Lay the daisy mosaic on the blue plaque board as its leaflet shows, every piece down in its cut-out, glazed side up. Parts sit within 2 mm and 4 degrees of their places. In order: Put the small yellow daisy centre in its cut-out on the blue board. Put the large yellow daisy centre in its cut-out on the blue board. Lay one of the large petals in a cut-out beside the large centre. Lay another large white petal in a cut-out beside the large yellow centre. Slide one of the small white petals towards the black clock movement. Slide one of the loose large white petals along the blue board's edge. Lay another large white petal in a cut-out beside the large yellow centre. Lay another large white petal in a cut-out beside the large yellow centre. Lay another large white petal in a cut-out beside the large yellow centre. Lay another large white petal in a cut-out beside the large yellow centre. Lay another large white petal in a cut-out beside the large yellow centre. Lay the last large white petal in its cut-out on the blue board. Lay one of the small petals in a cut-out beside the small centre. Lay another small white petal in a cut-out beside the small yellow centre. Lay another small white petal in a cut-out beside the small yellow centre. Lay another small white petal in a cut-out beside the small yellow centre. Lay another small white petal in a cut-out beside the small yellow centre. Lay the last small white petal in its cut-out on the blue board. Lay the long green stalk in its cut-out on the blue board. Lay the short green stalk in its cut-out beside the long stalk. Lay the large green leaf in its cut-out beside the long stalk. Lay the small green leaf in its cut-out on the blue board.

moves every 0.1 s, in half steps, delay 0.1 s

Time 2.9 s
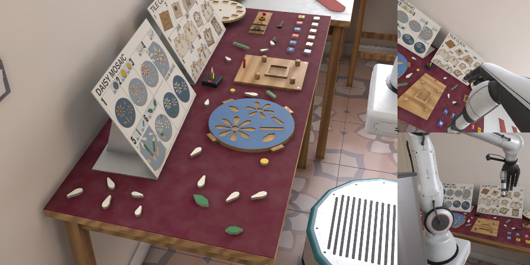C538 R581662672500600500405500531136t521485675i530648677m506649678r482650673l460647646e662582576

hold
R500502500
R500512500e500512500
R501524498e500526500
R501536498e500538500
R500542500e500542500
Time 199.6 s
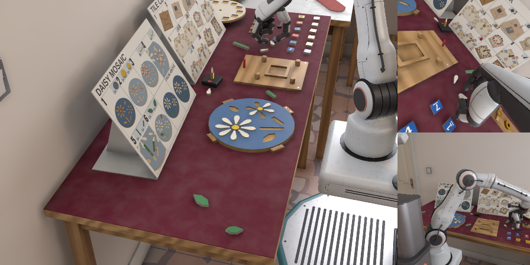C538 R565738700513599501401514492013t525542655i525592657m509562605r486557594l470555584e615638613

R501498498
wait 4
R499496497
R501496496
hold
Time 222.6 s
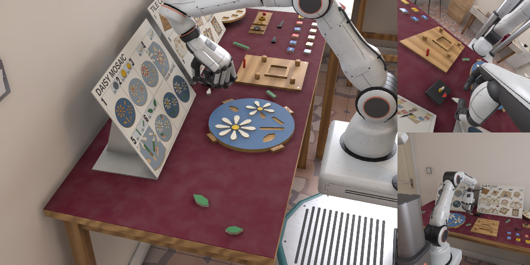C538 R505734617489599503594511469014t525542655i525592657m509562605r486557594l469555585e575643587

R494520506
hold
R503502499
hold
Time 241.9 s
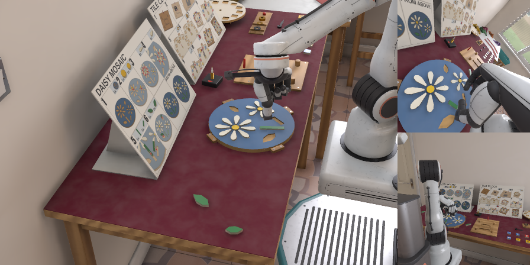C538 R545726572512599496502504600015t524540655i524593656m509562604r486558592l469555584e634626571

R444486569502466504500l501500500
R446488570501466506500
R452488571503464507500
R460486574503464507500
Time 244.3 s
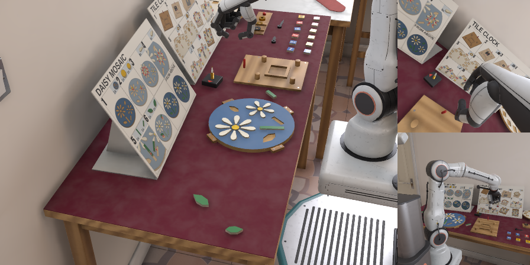C538 R526713661500600499403500523015t524541655i524593656m509562605r486557593l470556585e620626578

hold
hold
hold
hold
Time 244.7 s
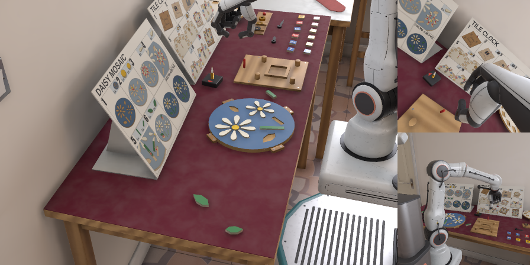C538 R526713662500600500403500523015t524541655i524593656m509562605r486557593l470556585e619626578

R499498497
hold
hold
hold
B499503500
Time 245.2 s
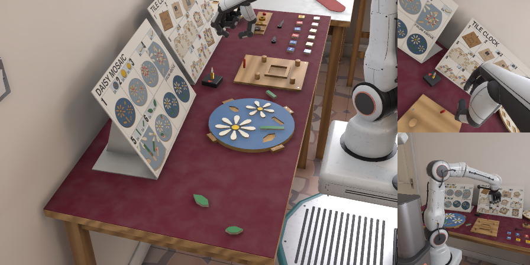C538 R526713662500600500403500523015t524541655i524593656m509562605r486557593l470556585e619626578

B496510500
B491519500
B486529500
B483538500
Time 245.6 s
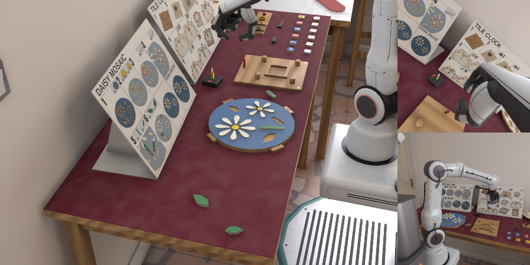C538 R527713656500600499403500523015t524541655i524593656m509562605r486557593l470556585e620626574

B480545500
B477552500
B474557500
B473560500
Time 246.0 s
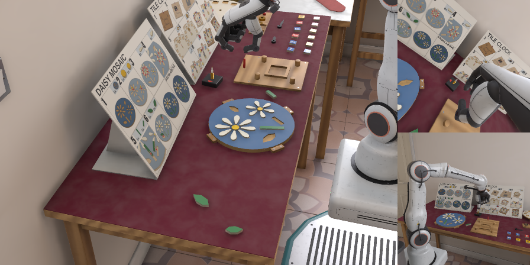C538 R529713633500600500403500523015t524541655i524593656m509562605r486557593l470556585e622626553

B472562500
R501498498 B472562501
B473560501
B475556500
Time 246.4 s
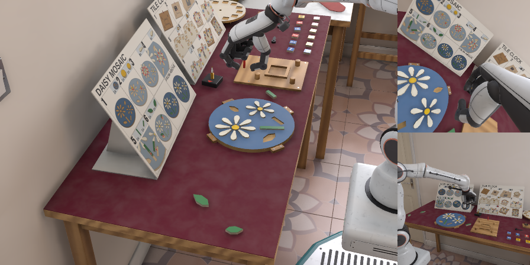C538 R532712604500600500403500523015t524541655i524593656m509562605r486557593l470556585e625626524

B477552500
B479545500
B483538500
B487530500
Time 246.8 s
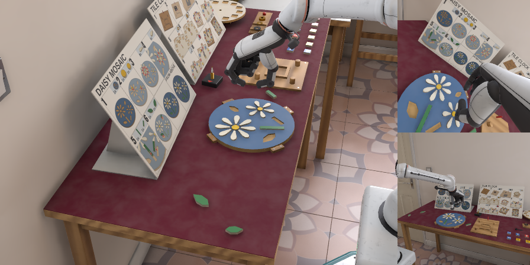C538 R535712581500600500403500523015t524541655i524593656m509562605r486557593l470556585e628626499

B491520500
B495510500
hold
hold
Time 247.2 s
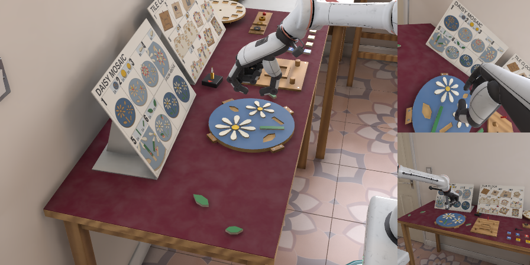C538 R536712572500600500403500523015t524541655i524593656m509562605r486557593l470556585e629626489

hold
hold
R502500501
R505504511500496500500
R512510522499492497500
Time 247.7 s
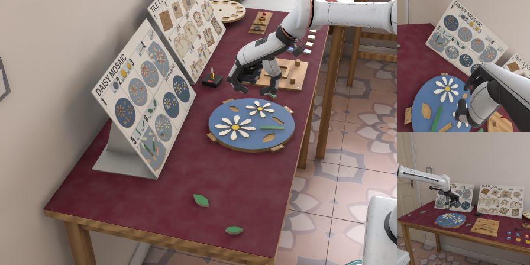C538 R535713573500600500403500523015t524541655i524593656m509562605r486557593l470556585e629626489

R521518543499486494500
R528524562499480494500
R535532577497474493500
R540536584498472492500
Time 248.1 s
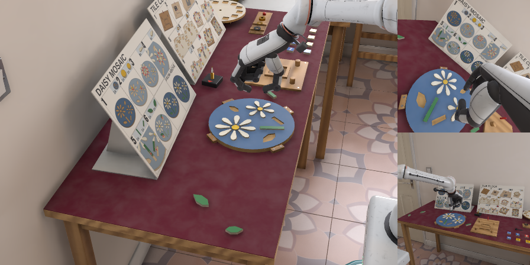C538 R539716582503600500401503513015t524541655i524593656m509562605r486557593l470556585e625628498

R541540590499470490500
R540540587501470488500
R536544579501474491500
R531546569503478492500
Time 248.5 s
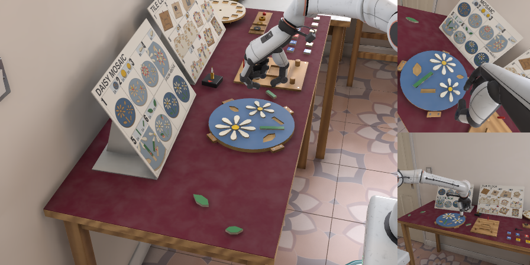C538 R548725601510600501401510490015t524541655i524593656m509562605r486557593l470556585e618636518

R524546550502484494500
R516542530501490496500
R507534514
R504522505503498499500
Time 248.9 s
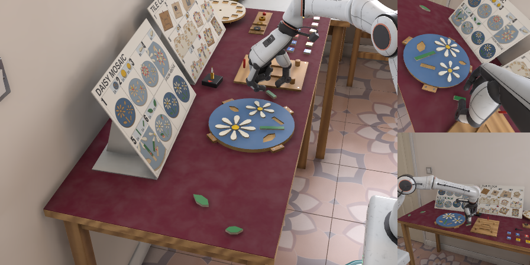C538 R553735613514599502404514477015t524541655i524593656m509562605r486557593l470556585e615644531

R503508499
hold
hold
R499498497
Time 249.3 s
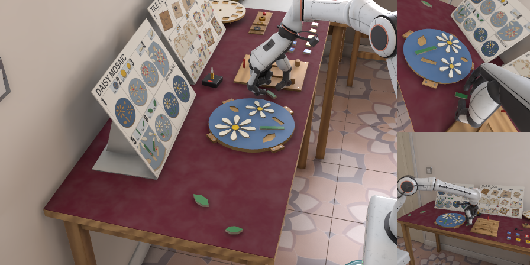C538 R554738614514599503404514476015t524541655i524593656m509562605r486557593l470556585e614645532

hold
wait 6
R502504497t500505500i500495500
R501510496
R501510496
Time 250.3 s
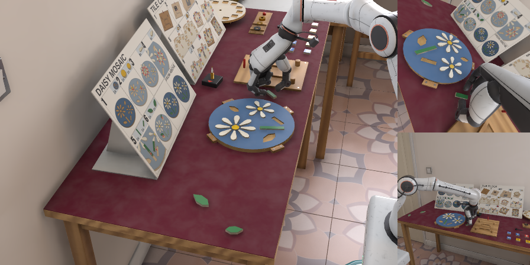C538 R554739613514599503404514476012t524543655i525591656m509562605r486557593l470556585e614645532

R501506498t500502500i500495500
R501504498
Rt500502500i501495500
Rt500503500i501495500
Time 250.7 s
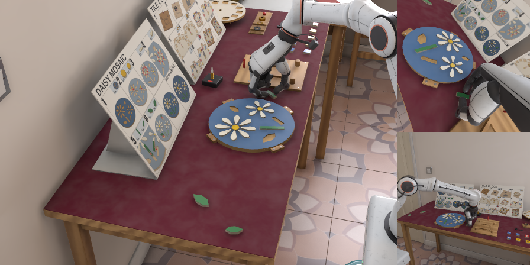C538 R554741613514599503404514476006t524546655i525586657m509562605r486557593l470556585e614645532

R502498497501500498500t500503500i501495500
Rt500504500i500495500
R501498498500500500500t500504500i500495500
Rt500504500i500495500
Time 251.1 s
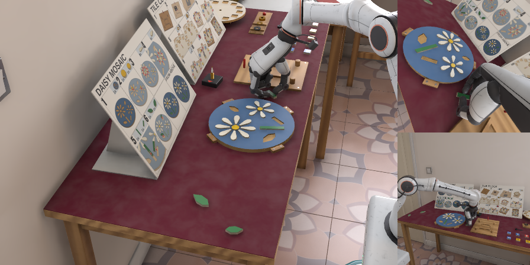C538 R554741613515599504404515477000t524550655i526580657m509562605r486557593l470556585e614645532

Rt500500499i500498499
Rt500501498m500500497r500501497l500500497
Rt501503498i501496497m500500495r500500496l501500496
Rt500503499i500497499r500500496
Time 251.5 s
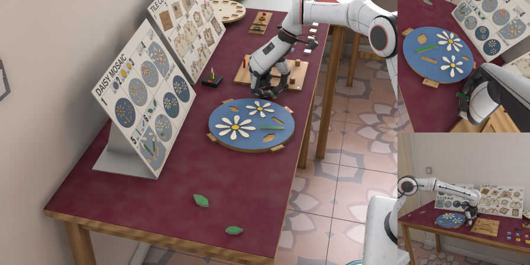C538 R554741613514599503404515476000t524550654i526579657m509562603r486557592l470556583e614645532

R499496497m500500496r500501496l501501497
R499486497m500500497
R501474496m500500497l500501498
R501460481499498502500r500501498
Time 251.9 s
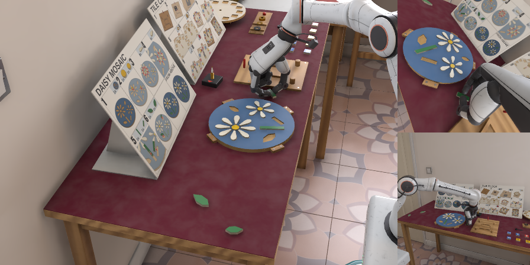C538 R554739613515599503404515476000t524551654i526578657m509562598r486558587l470557579e614645532

R502454461501494503500
R503460435499492504500
R503474413497490508500
R503488403496488507500
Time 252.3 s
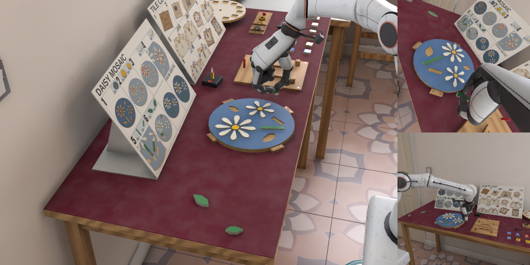C538 R554731603511599504405512472000t524551654i526578657m509562597r486559586l470557578e617640525

R501494402496488507500
R501502409496488507500
R503506420496490507500
R502512436495492504500
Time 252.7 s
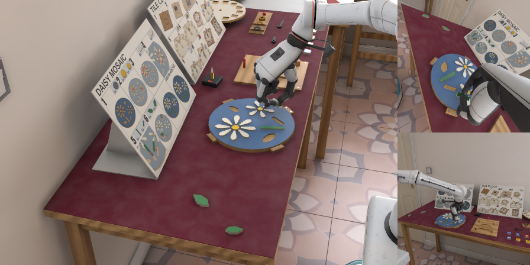C538 R554731583506600503407506464000t524551654i526578657m509562597r486559586l470557578e621632511

R501516452496494502500
R500520471496496502500
R501516488
R501510498
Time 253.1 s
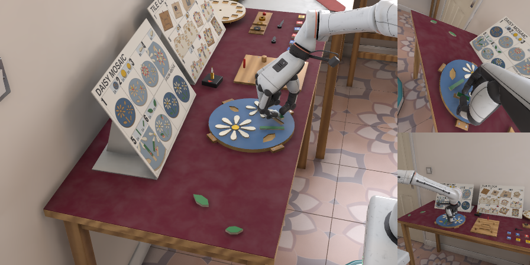C538 R554734574503600502408504460000t524551654i526578657m509562597r486559586l470557578e623630506

hold
R501498498
hold
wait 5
R501502498493492500500
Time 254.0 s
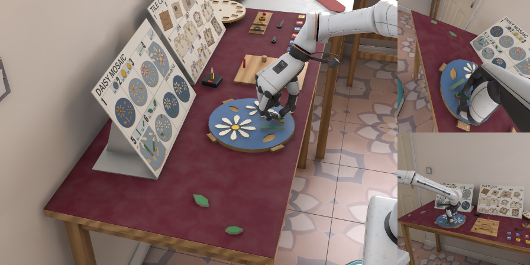C538 R554735574503600501408504460000t524551654i526578657m509562597r486559586l470557578e623630506

R499506497487486501500
R501508498490488501500i501497498
R501506498
R499504497
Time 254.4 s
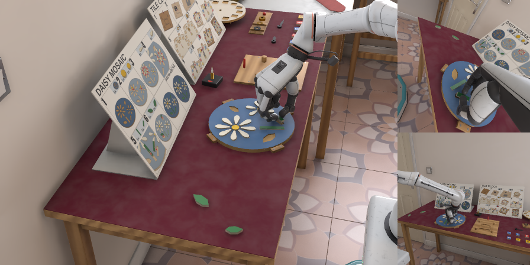C538 R554736574503600496411501454000t524551654i526578657m509562597r486559586l470557578e621632511

R499504497
R503502499502502501500
R503500502505500503500
R503500499507500504500
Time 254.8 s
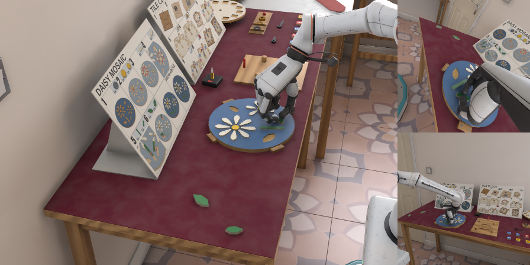C538 R554737574503600496411501454000t524551654i527578657m509562597r486559586l470557578e621632511

R502502497506500502500
R501502496504500501500
R499502497503500502500
hold
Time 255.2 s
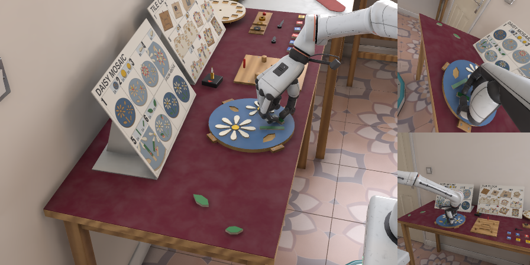C538 R554738574501600500411501454000t524551654i526578657m509562597r486559586l470557578e622631509

hold
hold
R501500498500498500500t501501500i500498499
Rt500500499i500500501
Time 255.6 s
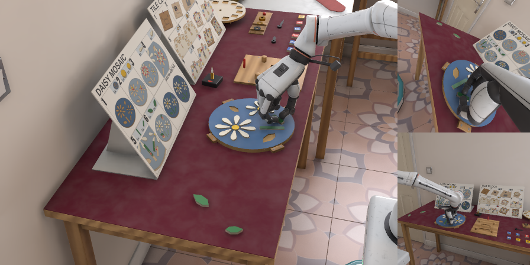C538 R554738574500600501411501454000t524551654i526578657m509562597r486559586l470557578e622631509

Rt500499500i500501500
R500496500500502500500t500498500i500502500
R500486500t500497500i500503499
R501476498t500495501i499506500m500500501r500500501l500500501
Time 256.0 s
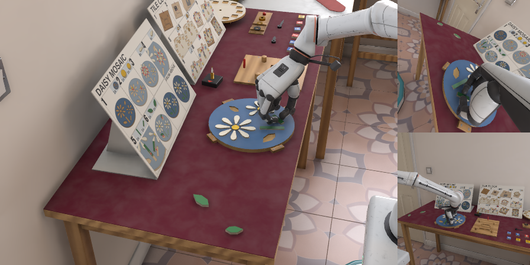C538 R554738574500600500412501453000t524550654i526579657m509562597r486559586l470557578e622631509

R501470498t500491501i498511500m500500503r500500503l500500502
R499466497500502500500t500487502i498515500r500498504l501498504
R492464487500512500500t500490501m500500503r500498504l501498504
R483464474498524499500t500496500m499500505r500499504l501499503
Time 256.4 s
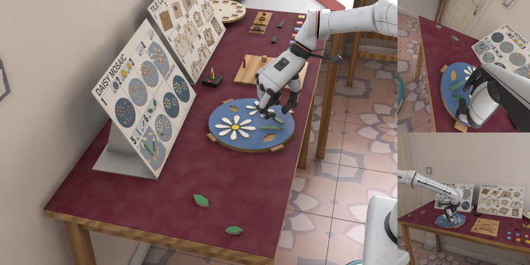C538 R554732574500600501411501454014t524541655i525590657m509562599r486558589l469556581e623630507

R477474466501532498500t500500499m499500505l500500502
R474486463501536498500r500500502
R474494461500538500500
R474498461500536500500r500500501
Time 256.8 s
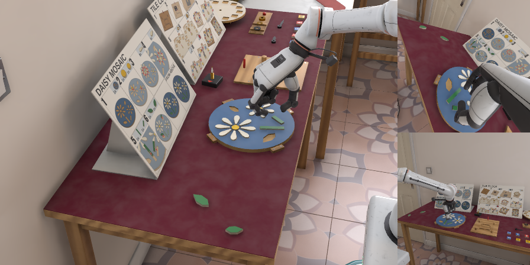C538 R550727567502600500403502475021t524536655i524597657m508562605r486557593l470555584e627627496

R474498461503536499500
R474498461503538499500
R475498462502538501500m500500501
R475498462502536501500
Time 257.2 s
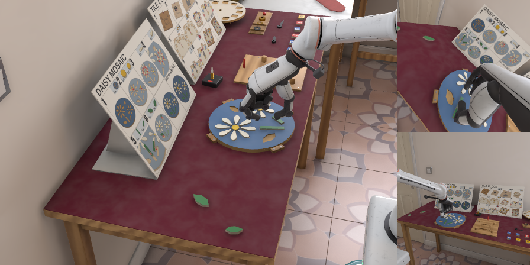C538 R543727558504600499400504507021t524537655i524597657m508562605r486557593l470555584e633625483

R474498461501536498500
R472500462501536498500
R474500463500536500500
R477498466500534500500
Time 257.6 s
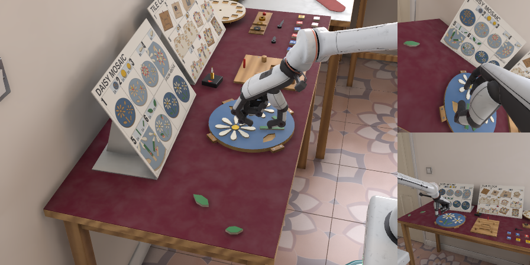C538 R538727551505600498405505531021t524537655i524597657m508562606r486557593l470555584e637625479

R477498466500534500500
R476498467500532500500
R475498466500532500500
R475498466500534500500
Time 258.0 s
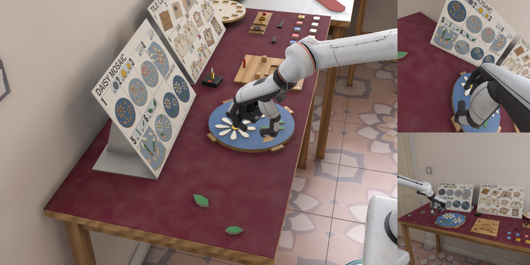C538 R533727544505600497416506554021t524537655i524597657m508562606r486557593l470555584e641626477

R476500464499534497500
R474500463499536497500
R473500465500538500500
R474500463500538500500
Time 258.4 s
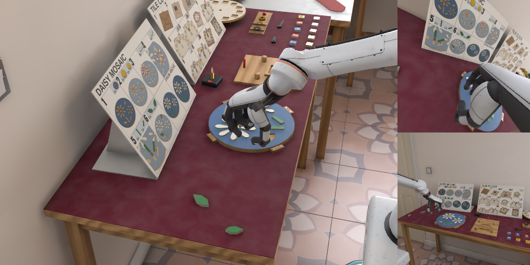C538 R528727536505600495433507574021t524537655i524597657m508562606r486557593l470555584e640625478

R474498463498536499500
R474500463498536499500
R474500463498538499500
R474500463497538498500
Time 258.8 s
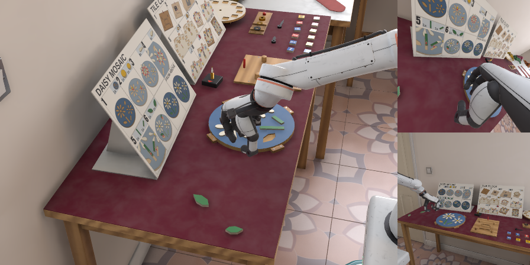C538 R522727527503600494459507591021t524537655i524597657m508562606r486557593l470555584e632625481

R474500463497536498500
R474502463497536498500
R475502462496536499500
R475500462496536499500
